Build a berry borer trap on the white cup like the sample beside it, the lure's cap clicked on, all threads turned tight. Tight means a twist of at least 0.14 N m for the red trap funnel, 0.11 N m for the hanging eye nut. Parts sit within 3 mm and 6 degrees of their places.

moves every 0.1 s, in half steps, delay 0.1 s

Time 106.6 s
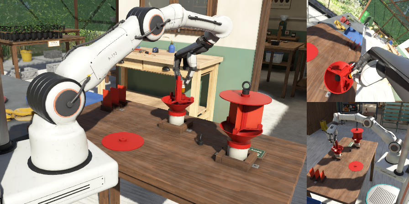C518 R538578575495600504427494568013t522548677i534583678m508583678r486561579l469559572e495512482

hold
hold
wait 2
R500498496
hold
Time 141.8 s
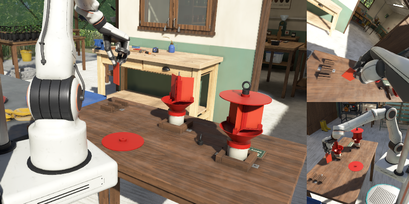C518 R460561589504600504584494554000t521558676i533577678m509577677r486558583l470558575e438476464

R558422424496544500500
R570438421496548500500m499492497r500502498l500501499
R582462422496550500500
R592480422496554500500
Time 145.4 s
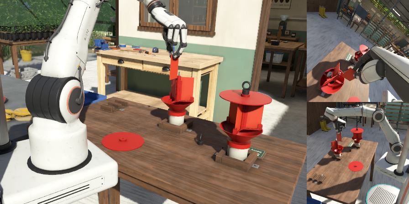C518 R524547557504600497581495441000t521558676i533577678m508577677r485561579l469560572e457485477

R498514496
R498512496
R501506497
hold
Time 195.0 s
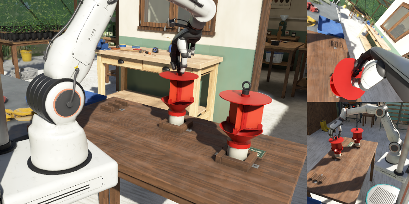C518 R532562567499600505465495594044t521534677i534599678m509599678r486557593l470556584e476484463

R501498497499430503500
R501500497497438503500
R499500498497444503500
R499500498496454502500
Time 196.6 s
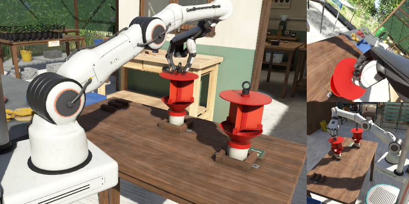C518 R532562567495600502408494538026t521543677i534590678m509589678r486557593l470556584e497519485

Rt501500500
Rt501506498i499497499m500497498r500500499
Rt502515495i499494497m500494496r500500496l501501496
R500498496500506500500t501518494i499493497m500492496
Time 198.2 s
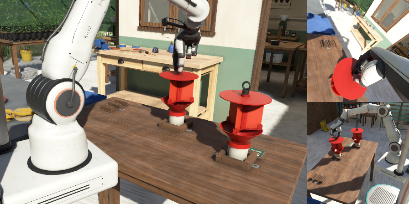C518 R532562566499600504500496600014t522549676i534583678m509584678r485560580l469559572e469479458

R497498497503550497500t501513496
R497498497501544497500m500493497
R497496499499542498500t500512496i499495498
R496496500499538498500
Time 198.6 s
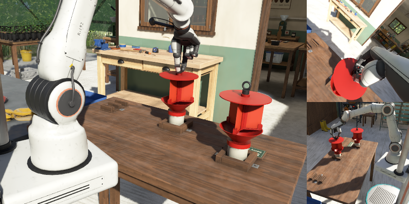C518 R531563566501600505537495593014t521548676i534583678m509584678r485561579l469559572e461474453

R496498500501536497500
R497496497501534497500t501514496i498494498m500492496
R497496497499534498500t501516495i498493498m499491496
R497496499499536498500t501517495m499490496
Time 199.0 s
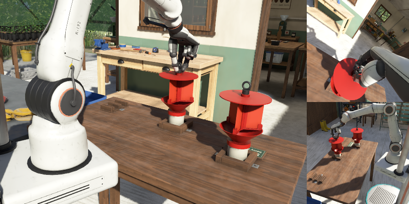C518 R531563566502600504563495577014t521548676i534583677m509584678r485561579l469559572e456473452

R498496501499540498500t501518495i498492498
R497496499499544498500
R497496499499552498500
R498496501499562498500t501515495i499493497m500491496
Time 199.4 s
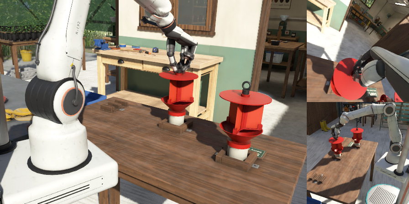C518 R530563566503600503586495551014t521549676i533583678m508584678r485561580l469559572e454474455

R499496503499572498500t501512497i499494498m500492497
R501496502499578498500t501510497m500493497
R501496502499582498500i499495499
R500496500497582499500t500510497
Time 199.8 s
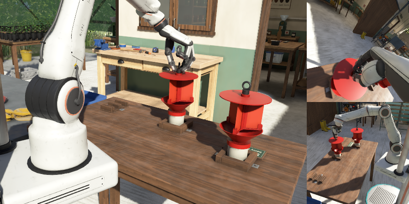C518 R531563567505600502600495504014t521548676i534583678m508584678r485561580l469559572e455477464

R500496500497578499500
R500498500497576499500t500509497i499496498m500494497
R500498500498572501500
R500498500498564501500t501508497
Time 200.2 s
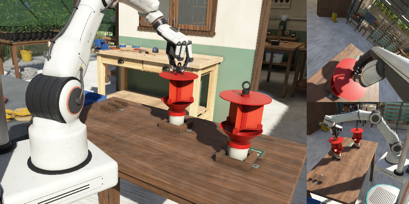C518 R531563567505600498585495448015t521548676i534583678m508584678r485561579l469559572e460489482

R501498497498556501500t501512497i499495499m500493497
R501498497498546501500t501516495i499494498m500491496
R499498498499534503500t502519495i499492498m500490496
R498498496501518502500t501517495i499493498
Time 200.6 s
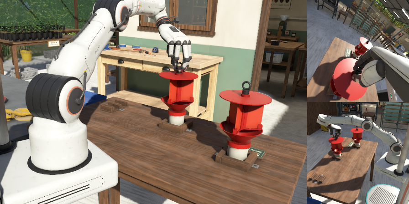C518 R531563568504600496559494420014t521548676i534582678m509584678r485561579l469559572e466507497

Rt501516495m500491496
Rt501513496i498495498m500492496
Rt500507498i499497499m500495498r500501499
R498498496t500504499i499498500m500497499
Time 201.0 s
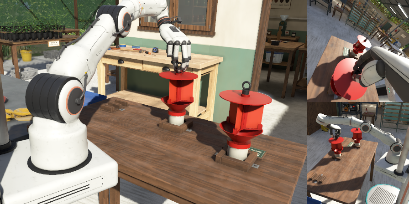C518 R531563568503600496555495417014t521549676i534583678m509584678r485561579l469559572e468512499

R498498496500498500500t500501500i500499500m500499500r500500499
R498498496500496500500t500500499i501500500m500501500r500499500
R498498496500492500500t500499500i500501500m500501500
R498498496500490500500t500499500i500502500m500502500
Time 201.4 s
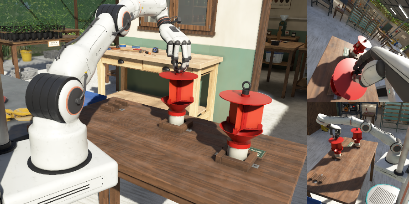C518 R531563568503600496557495418017t521547676i535584678m509586679r486560579l469559572e468511499

R498498496500486500500t500498500i500503500m500502500
R500498496500478500500t500493500i500509499m500508499r500499502l501498503
R499496494500462500500t500488500i500516499m500513499r500498509l500498505
R498494495500448500500i499514499l501496505
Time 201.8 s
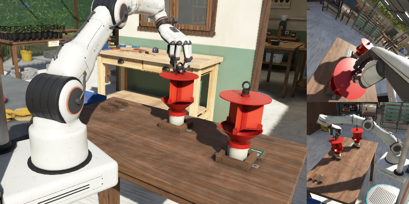C518 R531563568503600495569494427027t521542676i534590678m509591678r486559581l469558574e466505495

R496494495502440499500i499507500m500506500r500499505l501498506
R497496497502434499500i499500500m500501500r500500503l501500505
R498496496502430499500i500498501r500500503l501500505
R499496494502424499500
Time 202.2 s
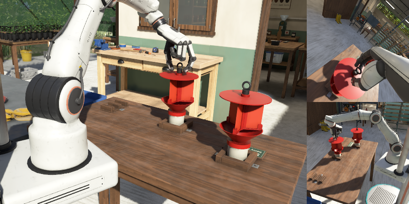C518 R531563568505600497594495467045t521534676i533600677m509600678r486558589l470556581e460489481

R499494492502420499500r500500503l500500502
R499494494503420501500r500500503l500500502
R501496493504424500500
R501496493504426500500r500499501
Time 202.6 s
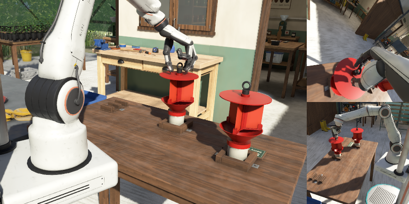C518 R531563567504600500594496533045t521534676i534599678m509600678r486558593l470555585e455476460

R499496494503436501500
R502496495502446499500
R502496495502454499500
R504496494503460501500
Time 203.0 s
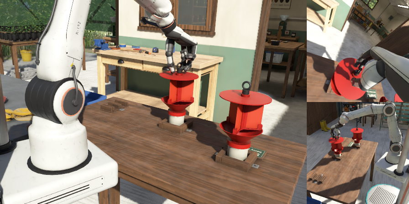C518 R530563567504600502574496567045t521534676i534599678m509600678r486557593l470555585e455474454

R504496494503462501500
R502496495503464501500
R502496495503464501500
R503498497501464502500
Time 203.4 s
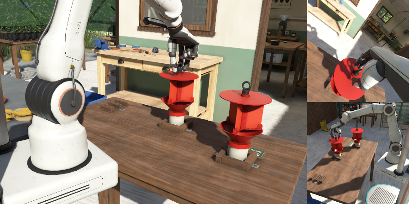C518 R531563567503600504550495587045t521534676i534599678m509600678r486557593l470555585e457474452

R503498497501462502500
R501498497503460501500
R502498495501454502500
R503496497500450500500
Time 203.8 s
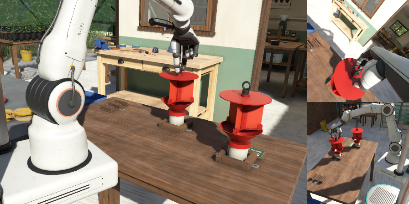C518 R531563567502600505525495597045t521534676i534599678m509600678r486557593l470555585e461475453

R501498497501444502500
R501498497501438502500
R503500497499430503500
R503500497499424503500
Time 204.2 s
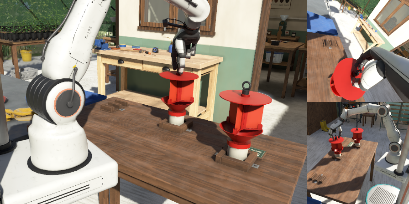C518 R531562567500600505481495598045t521534676i534599678m509600678r486557593l470555585e470479459

R504500498499424503500
R503498497499428503500
R501498497497434503500
R499500498497440503500
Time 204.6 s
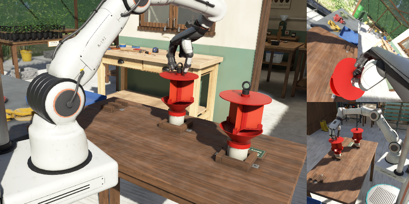C518 R532562567498600504427495568045t521534676i534599678m509600678r486557593l470555585e487496473

R499502498497450503500
R499500498497460503500
R498500496496468502500
R498500496496482502500
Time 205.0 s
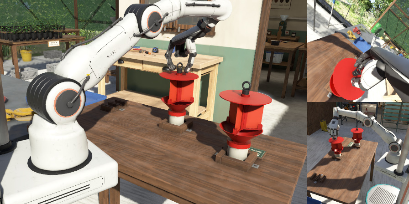C518 R532562567496600503410495544045t521534676i534599678m509600678r486557593l470555585e493510481

hold
hold
hold
hold
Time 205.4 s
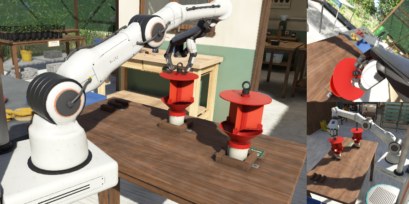C518 R532562567495600502408495539045t521534676i534599678m509600678r486557593l470555585e496518485

hold
Rt501505500i500493500m500495500
Rt501511500i500488500m500489500
Rt500511500i500487499m500488500
Rt500510500i500493499m500488500
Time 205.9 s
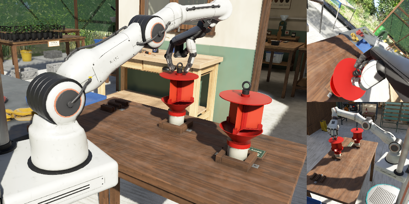C518 R532562567495600502408495539034t521538676i534593679m509595678r486557593l470555585e496518485

Rt500502500i500495500m500495500
Rt500499500i500501500m500501500
Rt501506498i499497499m500498498r500501498l500500498
Rt501515495i499494497m499494496r500500496l501500496
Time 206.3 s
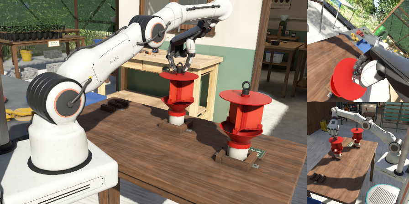C518 R532562567495600502408495539020t521545677i534585678m509586678r486557593l470555585e496518485

Rt502522493i498489497m499489496r500500496l501501496
Rt501513497i499493499m499493498r500500496l501501496
R498498496500506500500t501511497r500500496l501501496
R498498496500520500500m500494498r500501496
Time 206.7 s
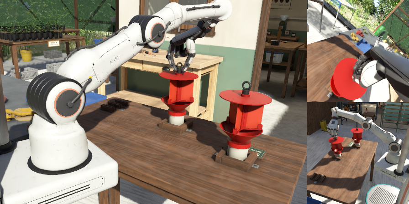C518 R532562567495600501408495540014t522548676i533583678m508584677r486557588l470556580e496516484

R498498496502532499500t501512496i499495498r500501496l500501497
R498498496502544499500t501515495i499494497m500493497r500501496l500501497
R498498495502554499500t501517495i499493497m500492497r499501496l500501497
R498498495504562498500t502519494i498492497m500491496r499501497l500501497
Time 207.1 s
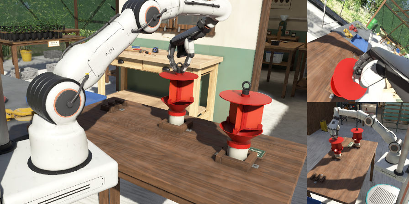C518 R532562567495600502419495559014t521548676i533582677m509584677r486558584l470558576e491504478

R498498496503570497500r499501497
R498498496503576497500r500502498l500501498
R496498495503578497500
R494498496503576497500
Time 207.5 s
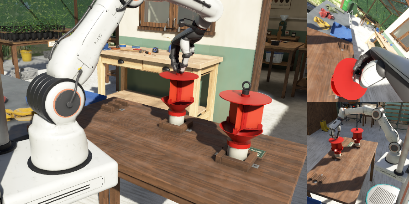C518 R532563567497600504466496594014t521548676i533582677m509584677r486559580l469559573e474483462

R495496498503570497500
R497496497503564497500
R497498499501556497500
R497498499501550497500
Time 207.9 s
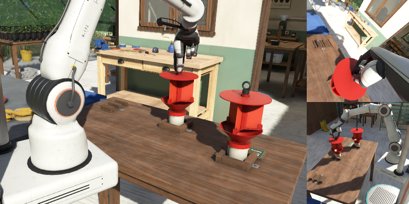C518 R531563567499600505512495599014t521548676i533582677m509584677r486560580l469559572e465476456

R497498499501544497500
R497496497501540497500
R497496497499538498500
R497496499499538498500
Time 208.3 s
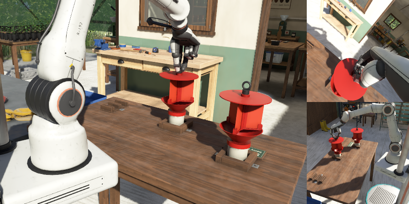C518 R531563567501600505545495589014t521548676i533582677m509584677r486560580l469559572e459474452

R497496499499536498500
R497496499499538498500
R497496499499542498500
R497498499499546498500
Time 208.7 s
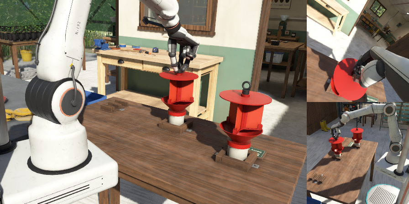C518 R531563567502600504569495572014t521548676i533582677m509584677r486560580l469559572e456473452

R500498500499554498500
R500496500499564498500
R500496500499576498500
R500496500499584498500
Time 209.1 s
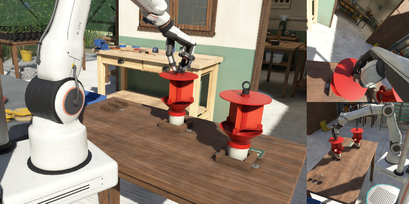C518 R531563567504600503592496539014t521548676i533582677m509584677r486560580l469559572e455475457

R501496502497582499500
R501496502497580499500
R500496500497578499500
R499496498498574501500
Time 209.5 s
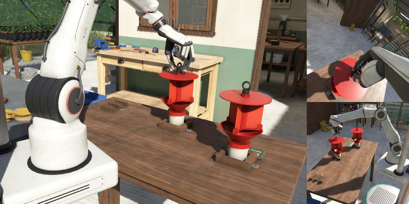C518 R531563567505600500597495478014t521548676i533582677m509584677r486560580l469559572e458483474

R499496498498568501500
R501498497498562501500
R501498497498554501500
R499498498498546501500
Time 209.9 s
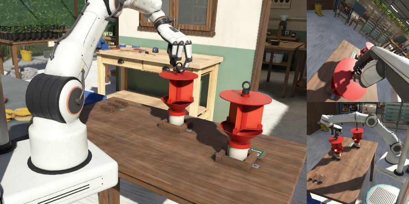C518 R531563567504600497570495429014t521548676i533582677m509584677r486560580l469559572e465503494

R499500498501530502500
R499500498501512502500
Rt503518495r499501499
Rt502512497i499495499m500494498
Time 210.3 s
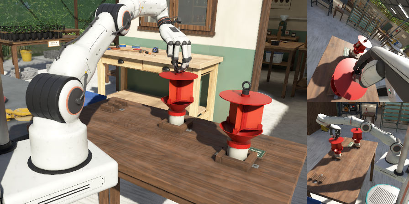C518 R531563568503600496556495417014t521548676i533582677m509584677r486560580l469559572e468511499

Rt502511497
Rt501505498i500497499m500497499
R498498496500498500500t499500500i500500499m500500499r501500500
R498498496500494500500t500499500m500501500
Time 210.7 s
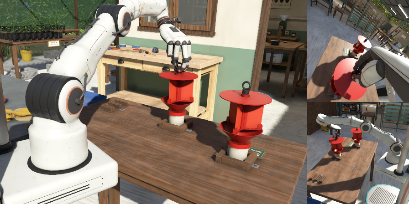C518 R531563568503600496556495417015t522548676i533583678m509585677r485561579l469559572e468511499

R498498496500492500500t500499500i499502500m500502500
R499498494500490500500t500499500i500502500m500502500
R500498496500484500500t500497500i500503500m500503500
R498496496502472499500t500491500i500512500m500510500r500497504l500499502
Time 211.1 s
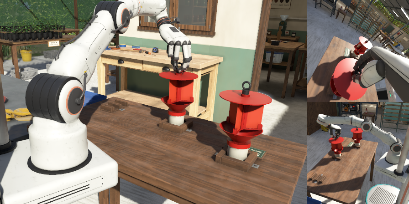C518 R531563568503600495561494421019t521545676i533585677m509587677r487560579l469559572e467508497

R498496496502458499500t500489500i500516500m500511500r499497509l501497508
R498494496502446499500i500512501r499497509l500498506
R498496496500436500500i500504501m500504501r500499504l501497505
R496496495502430499500r500500503l501498504
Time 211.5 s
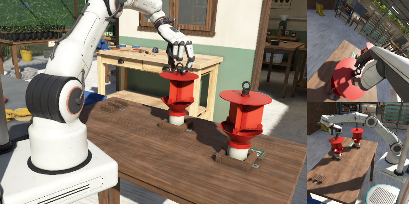C518 R531563567504600497582495442043t521535676i533600677m509598677r486557587l469557578e462495487

R496496495502426499500r500500503
R498494495502422499500
R499496494502418499500r500500503l500500502
R499496494502420499500r500500503l500501502
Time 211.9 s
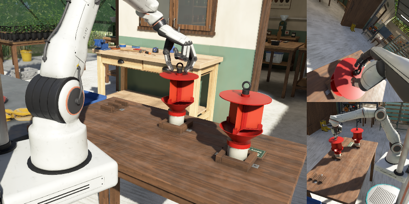C518 R531563567505600498600495495044t521534676i533600678m509599678r486557591l470555582e457481470

R499496494503424501500
R499496494503432501500
R501496493504440500500
R502496495504450500500
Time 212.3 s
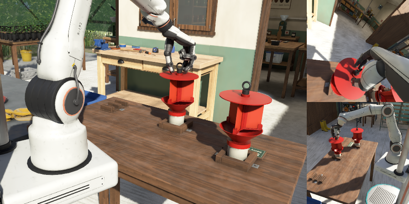C518 R530563567504600501586496550044t521534676i533600678m509599678r486557594l469555584e455474457

R502496495503458501500
R502496495502460499500
R502496495502462499500
R502498495501466502500
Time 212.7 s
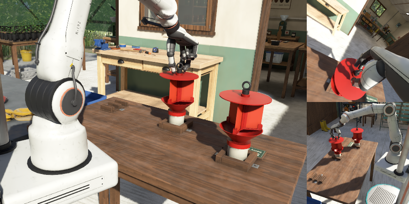C518 R531563567504600503564495577044t521534676i533600678m509599678r486557594l470555584e456473453

R503498497501466502500
R503498497501464502500
R502498495503460501500
R500498496503456501500
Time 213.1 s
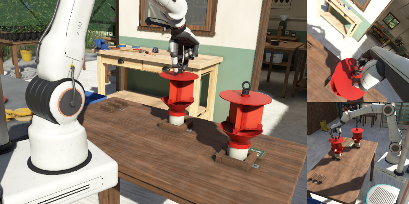C518 R531563567502600504541496591044t521534676i533600678m509599678r486557594l470555584e459474453

R501498497501454502500
R501498497501448502500
R503498497501440502500
R503498497499434503500
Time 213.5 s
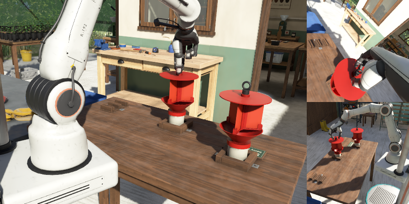C518 R531563567501600505506495600044t521534676i533600678m509599678r486557594l470555584e465477456

R503500497499428503500
R501500497499424503500
R503498497499426503500
R501498497499430503500
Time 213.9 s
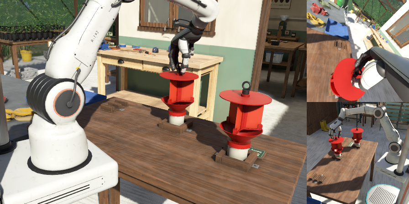C518 R531563567499600505454496589044t521534676i533600678m509599678r486557594l470555584e478486465

R501500497497438503500
R499500498497444503500
R499500498497452503500
R499500498497462503500
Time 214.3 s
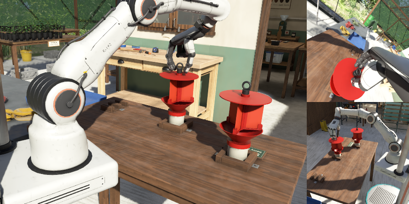C518 R532562567497600504415495553044t521534676i533600678m509599678r486557594l470555584e492507480

R499500498496474502500
R497502497498488501500
hold
hold
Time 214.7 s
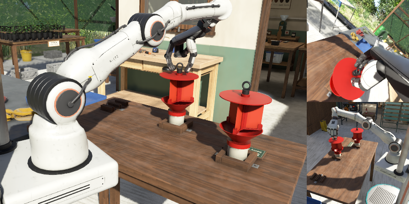C518 R532563567496600503408495539044t521534676i533600678m509599678r486557594l470555584e495516485

hold
Rt500503501i501494500m500494500
Rt500509501i501489500m500489500
Rt500511501i500487500m500487500
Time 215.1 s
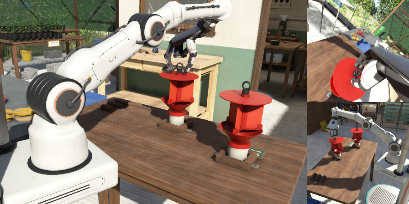C518 R532563567495600502408495539043t521534676i533598678m509598678r486557594l470555584e496517485

Rt500512500i500492500m500494500
Rt500505500i500494500m500494500
Rt500502499i500498499m500498499
Rt501508497i499496498m499495498r500501498l501500498
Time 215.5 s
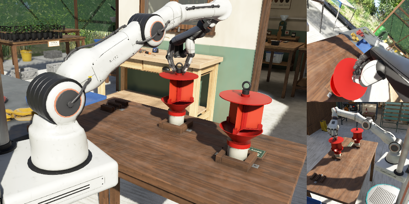C518 R532563567495600502408495539019t521546677i534585678m509586679r486557594l470555584e496517485

Rt502517494i498493497m499493496r500500496l501501496
R500498496500506500500t502521493i498492497m499491496r500500496
R500496496500520500500m500491496r500500496l501501496
R498496496500532500500t501516495i499492498r500500496l501501497
